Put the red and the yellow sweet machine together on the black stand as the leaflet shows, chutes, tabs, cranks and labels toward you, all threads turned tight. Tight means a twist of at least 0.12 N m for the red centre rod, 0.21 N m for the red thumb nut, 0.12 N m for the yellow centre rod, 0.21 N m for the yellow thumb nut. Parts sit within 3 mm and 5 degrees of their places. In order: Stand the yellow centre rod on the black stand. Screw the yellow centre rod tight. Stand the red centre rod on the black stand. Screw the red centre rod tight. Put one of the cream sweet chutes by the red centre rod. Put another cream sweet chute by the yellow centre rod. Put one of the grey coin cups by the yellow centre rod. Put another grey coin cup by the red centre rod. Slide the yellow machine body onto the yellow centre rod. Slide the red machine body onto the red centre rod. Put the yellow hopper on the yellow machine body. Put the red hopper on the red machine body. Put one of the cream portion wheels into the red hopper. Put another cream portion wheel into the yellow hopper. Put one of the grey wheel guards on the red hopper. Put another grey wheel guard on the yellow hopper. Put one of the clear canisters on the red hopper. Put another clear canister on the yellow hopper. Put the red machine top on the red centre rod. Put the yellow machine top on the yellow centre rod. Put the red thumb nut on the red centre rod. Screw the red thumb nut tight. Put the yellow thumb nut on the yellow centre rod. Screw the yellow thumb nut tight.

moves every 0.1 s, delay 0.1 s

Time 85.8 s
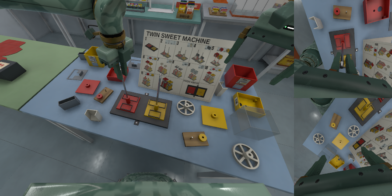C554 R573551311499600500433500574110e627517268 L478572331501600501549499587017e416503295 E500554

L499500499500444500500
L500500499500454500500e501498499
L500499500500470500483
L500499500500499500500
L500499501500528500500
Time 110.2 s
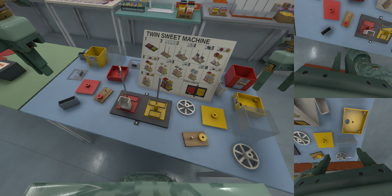C554 R613577319495596474598500481079e633533263 L429551311502600501597499474014e376507262 E500554

R491515532496544502496
R488515535497544502500
R486516536498544503497
R485516537498544504500
R486518538499544504496
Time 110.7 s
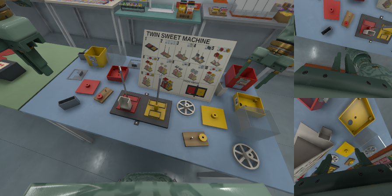C554 R608585335472594480558500418072e627539273 L429551311501600501597499474014e376507262 E500554

R488522537500541503500
R490524530501534503500
R494524519501521502500
R497520509501509501500
R498510503502503501500
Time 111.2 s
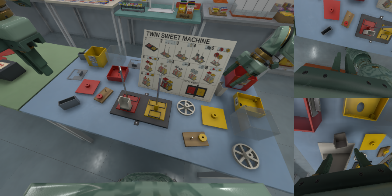C554 R603599351460591498502499400068e620551279 L429551311501600501597499474014e376507262 E500554

hold
hold
hold
hold
R499509499500500499500
R498519499
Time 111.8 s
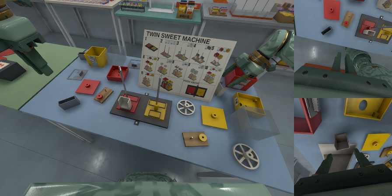C554 R603599351459591500501500400068e621552278 L429551311501600501597499474014e376507262 E500554

R498523499
R500523499
R500518500
R500513500
R500506500
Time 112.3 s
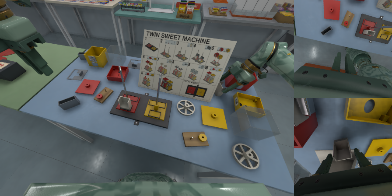C554 R602611351460592500501500400068e619557278 L429551311501600501597499474014e376507262 E500554

hold
hold
R500500499501500499460
R500500499500500499460
R500500500500500500460
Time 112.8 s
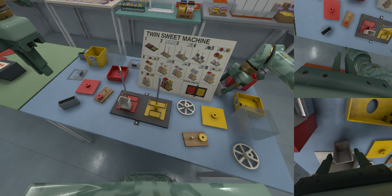C554 R602612351460592500501501400068e619558278 L429551311501600501597499474014e376507262 E500554

R500499500500500500490
R500499499500500500490
R500499499500500500490
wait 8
R500486499
R500472500
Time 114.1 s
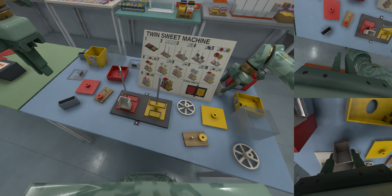C554 R602612350461592500501500400049e619558278 L429551311501600501597499474014e376507262 E500554

R500457500
R500446499
R500439499
R499438496500497500500
R495442483500487500500
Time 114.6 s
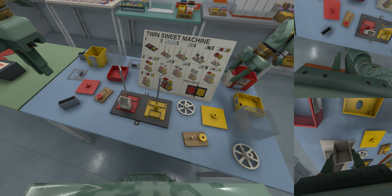C554 R602588351461592500501501400049e622547278 L429551311501600501597499474014e376507262 E500554

R491451469499476501500
R487472455499465501500
R485492446499458501500
R485503443499456501500
R486506443498455501500
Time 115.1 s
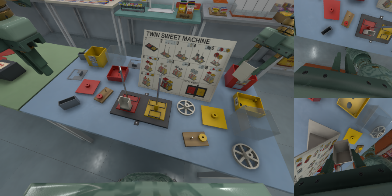C554 R597569332466592482548501412049e627535272 L429551311501600501597499474014e376507262 E500554

R486507443498454501500 L500499499
R486507444498455501500
R486507446499455501500
R486507449499455501500
R483507456499455500500
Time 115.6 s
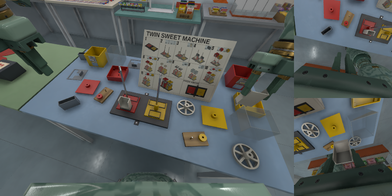C554 R590572302491592462598501478049e633533262 L429551311501600501597499474014e376507262 E500554

R480507463499455500500
R477507472498455501500
R474507479498455501500
R470507488499455500500
R466507495500455501500
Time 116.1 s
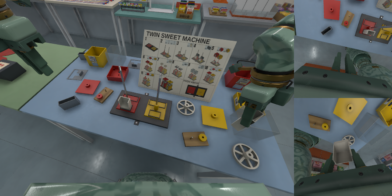C554 R577577284526592469576500565049e627529272 L429551311501600501597499474014e376507262 E500554

R462507503499455501500
R459507511499455501500
R456508519500455501500
R452508524500455501500
R449508527500455501500
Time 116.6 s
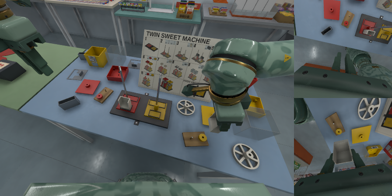C554 R558580288541591495511500599049e608524291 L429551311501600501597499474014e376507262 E500554

R448507528500454501500e452491522
R447507528500454501500e458495517
R447508528500455501500 Le500498498
R446512528500454501500
R447517526500456502500
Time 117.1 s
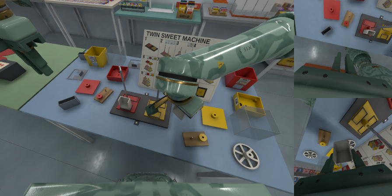C554 R531584302531591527433501574049e583520303 L429551311501600501597499475014e377506261 E500554

R456529520500464502500
R469539514500474501500
R483537507500485501500
R493528501500494501500
R498515498
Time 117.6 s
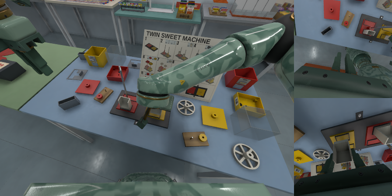C554 R511600312511591539404501527049e572527306 L429551311501600501597499474014e377506261 E500554

R499505499
hold
hold
hold
R500500500
R500500502
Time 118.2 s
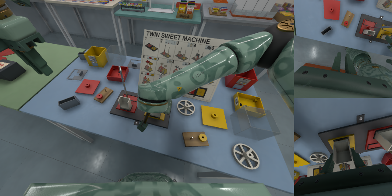C554 R510604312510591539403500525049e571530307 L429551311501600501597499474014e377506261 E500554

R500500503500500501500
R500501503
R500502501
R500504500
R500505499
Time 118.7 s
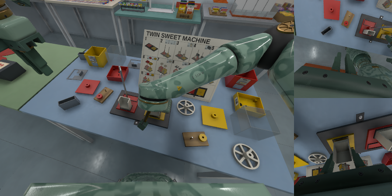C554 R510605313509592539403499525049e572531307 L429551311501600501597499474014e377506261 E500554

R500504499
R500504499
R500504500e502507500
hold
R500499499
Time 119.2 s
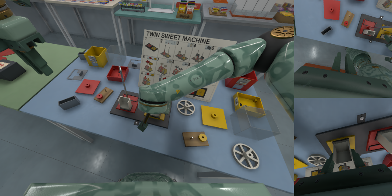C554 R510608314509592539403499525049e572534307 L429551311501600501597499474014e377506262 E500554

hold
R500500500
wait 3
R500499500500500500511
R500497500 L499501500499499500511
R500487499 L493508503497495501500
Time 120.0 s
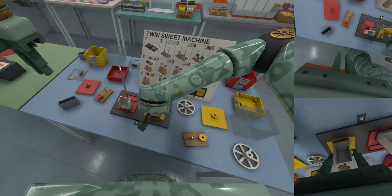C554 R510607313509592539403499525060e572534307 L429551311501600501597499475014e377506261 E500554

R502475498 L485518507494489502521
R510463494498502500500 L476530512491482501500
R521455488496506501500 L469539516488477501523
R534457480494509502500 L466544518487474500500
R545462476492511503500 L465546519486473499519
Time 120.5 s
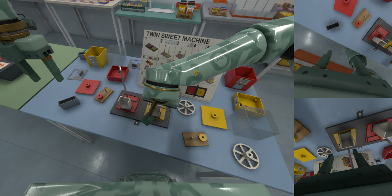C554 R519588308510594534405499532060e583521303 L415569318504598482599498510069e376513266 E500554

R551465478490512503500 L467548518487474498500
R553466483490513503500 L471550517488476498510
R553466491490513504500 L477552514491481497500
R553465499490514505500 L484551510495486498500
R553465506491514505500 L492541506498493499500
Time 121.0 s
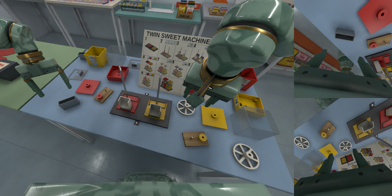C554 R544571302508598517414499551060e609516288 L401594326519592466588499547098e379524275 E500554

R552466511491513505500 L498529503
R548468515492512505500 L500515501501499500500
R543471518493511504500
R534478515495509503500
R523485511497506502500
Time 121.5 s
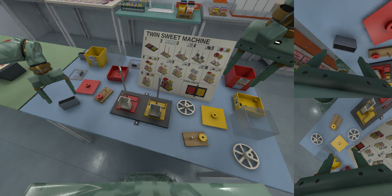C554 R571553310500600501428499570060e627515267 L400604327521592466586499551098e380531278 E500554

R512493506498503501500
R504498502
hold
hold
L500509500
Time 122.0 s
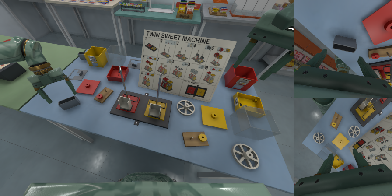C554 R574551312499600499430500571060e628514266 L400604327521592466586499551098e380531278 E500554

L500518500
L500522500500501500500
L500522500501501500500
L500518500
L500512500
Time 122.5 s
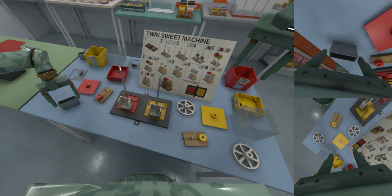C554 R574551312499600499430500571060e628514266 L399614328520592466586499550098e381536280 E500554

L500506500
hold
hold
L500499500500500500460
L500500500500500500460
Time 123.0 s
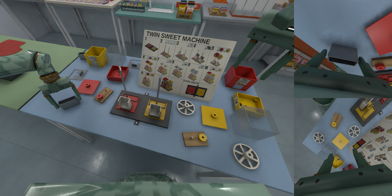C554 R574551312499600499430500571060e628514266 L399617328520592467586499550093e382537280 E500554

L500500500500500500460
L500500499500500500490
L500500499500500500490
L500500499500500500490
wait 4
L500489499e499491499
L500476499
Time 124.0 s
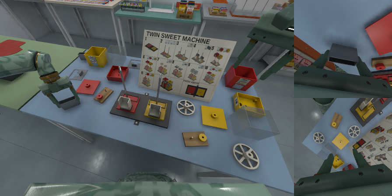C554 R574551312499600499430500571060e628514266 L400615328521592466586499550079e382536280 E500554

L500462499
L500453499
L499449499
L500451499
L500462499
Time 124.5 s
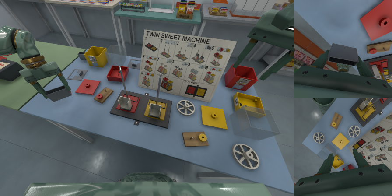C554 R574551312499600499430500571060e628514266 L399594327521592467586499550079e379527276 E500554

L500474499
L500487499
L500495499
hold
hold
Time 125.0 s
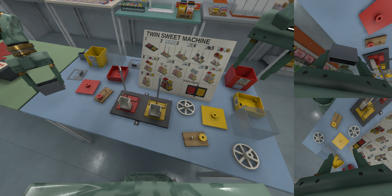C554 R574551312499600499430500571060e628514266 L399584327521592466587499550079e379522275 E500554

hold
B502506494
B504516484
B507526473
L498501500 B511536463
B514545454
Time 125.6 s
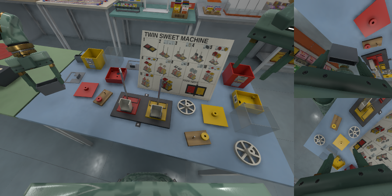C554 R574551312499600499430500571060e629514267 L399584327521592466587499550079e380522273 E500554

B516552447
B518558441
B519561438
B520562436
B520562436
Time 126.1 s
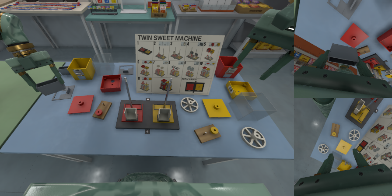C554 R574551312499600499430500571060e630514268 L399584327521592466587499550079e381522271 E500554

B519560439
B517555445
B515548452
B512540459
B509530469
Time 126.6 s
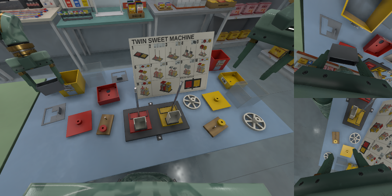C554 R574551312499600499430500571060e629514267 L400585327521592466587499550079e381522272 E500554

B506520480
hold
hold
hold
hold
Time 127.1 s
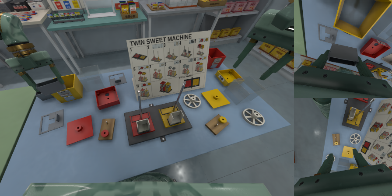C554 R574551312499600499430500571060e627514266 L399584327521592466587499550079e379522275 E500554

hold
hold
R501499499
hold
hold
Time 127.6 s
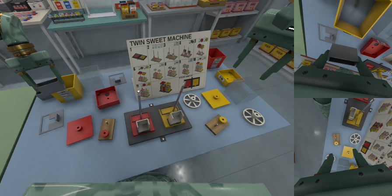C554 R574551312499600499430500571060e628514266 L399584327521592466587499550079e379522275 E500554

hold
L513501498500501500500
L527502497
L542504497500502500500
L554505496500503500500
L560506495500504500500
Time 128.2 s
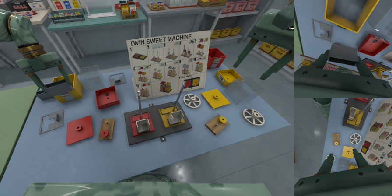C554 R574551312499600499430500571060e628514266 L410586327520592466588499548079e381522277 E500554

L563506495500503499500
L564507495500503499500
L564507495500503499500
L564506495501503499500e531503526
L565506495501504499500
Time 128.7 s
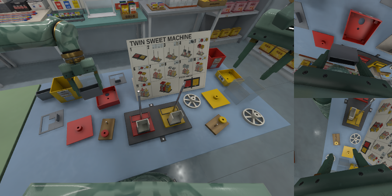C554 R574551312499600499430500571060e628514266 L445589324517592464591499542079e391525288 E500554

L565506495501504500500
L565507495500503500500
L564507496500503499500
L564507496501503499500
L565507496501503499500
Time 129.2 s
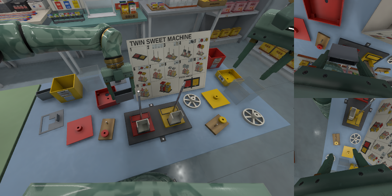C554 R574551312499600499430500571060e628514266 L483594322515592463594499535079e420529304 E500554

L565507496500503499500
L565507496500503499500
L564508496501503499500
L559513496501503499500
L551519496501503499500
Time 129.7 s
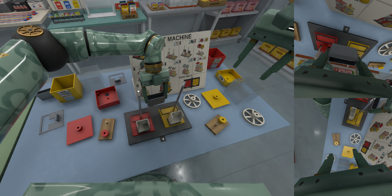C554 R574551312499600499430500571060e628514266 L518598320513591461596499529079e452535307 E500554

L532523498
L513523500
L503514501
hold
hold
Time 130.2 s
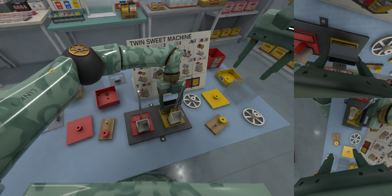C554 R574551312499600499430500571060e628514266 L530608319513591461596498528079e463541304 E500554

hold
L499500499
L499501498
L500501496
L500503497
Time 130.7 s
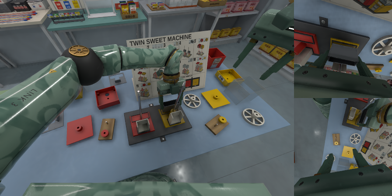C554 R574551312499600499430500571060e628514266 L530608319513592462596498528079e462542304 E500554

L500504499
L500504500
L500504500
L499505499
L499505499
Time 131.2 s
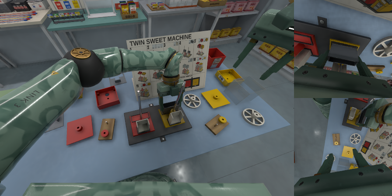C554 R574551312499600499430500571060e628514266 L530611318513592462596498528079e462543304 E500554

hold
hold
L500500500500500500511
L500498500
L500487499
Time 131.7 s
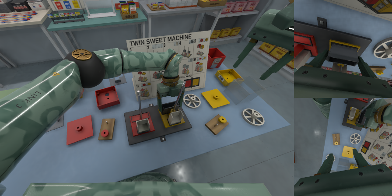C554 R574551312499600499430500571060e628514266 L530612318512591462596499528090e463544304 E500554

L496475500501499500500
L482469503502494501500
L465469506504489501493
L449478510505484502500
L440489512506481503491
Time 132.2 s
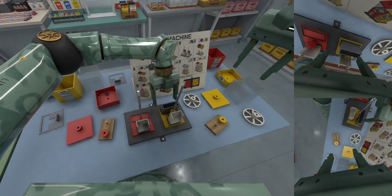C554 R574551312499600499430500571060e628514266 L516598321516594469591498542083e443533307 E500554

L436495512506480504500
L435496512506479504496
L435497512505479505500
L434497512505480506496
L434497512504480506500
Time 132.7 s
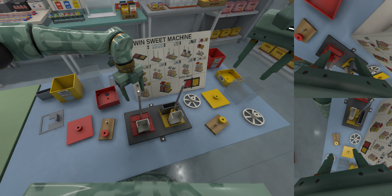C554 R574551312499600499430500571060e628514266 L485596327518597485571498570071e416529303 E500554

L434497512504479506496
L433497512504479507500
L433497512503479508496e466491474
L433497512503479508500e471492475
L434496512502479508496e475494476
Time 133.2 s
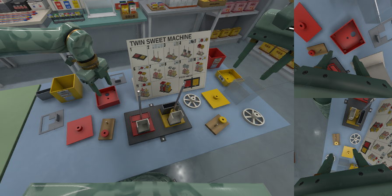C554 R574551311499600499430500571060e628514266 L449594334510599498539498592063e392524289 E500554

L433496512502479508500e479496478
L433496511501479508496
L433497510500479508500
L432497511500479508496
L432496511500479508500
